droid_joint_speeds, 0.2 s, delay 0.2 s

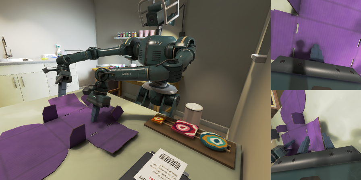R joints 77 46 -83 73 102 -53 -157, 619 -221 75, 35 49 -80, 4 -86 -50, 44. L joints 76 13 -88 70 61 -75 -117, 591 42 17, 32 1 -95, 5 -100 0, 0. Torso joints 405. Base. Camera 864 506 342, -73 -60 -32, -65 76 4

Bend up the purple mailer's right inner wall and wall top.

[0.32, -0.16, -0.19, 0.20, -0.17, -0.06, 0.46, 0.60, -0.01, -0.01, -0.01, -0.01, -0.01, 0.01, 0.00, 1.00, 0.007, 0.000, 0.000, 0.00]
